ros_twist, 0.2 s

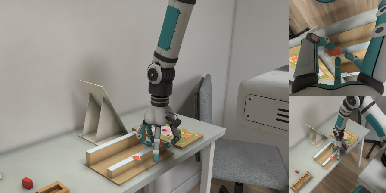R 515 -19 34, 0 0 -100, 95 31 0, 39, tips 0 -27 132, 113 -36 129, 16 23 133, -16 22 132, -113 -37 129. Base. Camera -10 630 451, 65 -71 -28, -74 -68 2

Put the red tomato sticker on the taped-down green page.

twist: {linear: {x: 0.000, y: 0.000, z: 0.000}, angular: {x: 0.00, y: 0.00, z: 0.00}}
gripper: {position: 0.029}
thumb: {thumb_x: 0.000, thumb_y: 0.010, thumb_z: 0.000}
index: {index_x: 0.000, index_y: 0.000, index_z: 0.000}
middle: {middle_x: -0.005, middle_y: -0.005, middle_z: 0.000}
ring: {ring_x: 0.005, ring_y: -0.005, ring_z: 0.000}
little: {little_x: 0.000, little_y: 0.000, little_z: 0.000}
cmd_vel: {linear: {x: 0.000, y: 0.000}, angular: {z: 0.00}}
